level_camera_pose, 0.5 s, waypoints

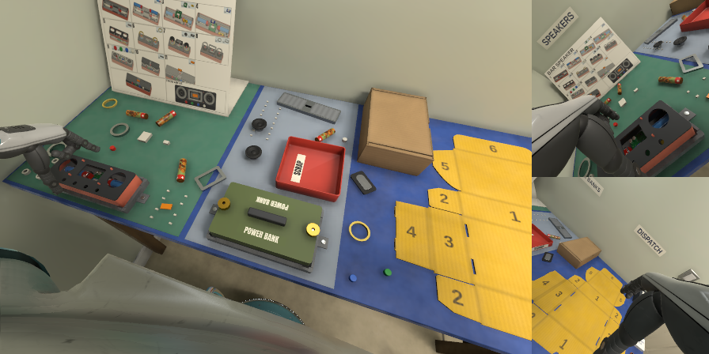R 500 158 2, 0 100 0, 31 0 95, 96, tips 15 -12 123, 21 106 124, 4 106 125. L -404 385 278, 2 100 0, -28 0 -96, 69, tips 15 12 123, 15 -101 125, 7 -43 74. Base. Head 18 57. Camera 471, 0 84 54, 100 0 0
R625539251500600500531500595096t500500500i500500500m500500500 L399596320502600500472500404069t500500500i500500500m500500500 B500500500 E500500

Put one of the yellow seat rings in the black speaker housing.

L394596334502600500487500401044t500479493i500510500
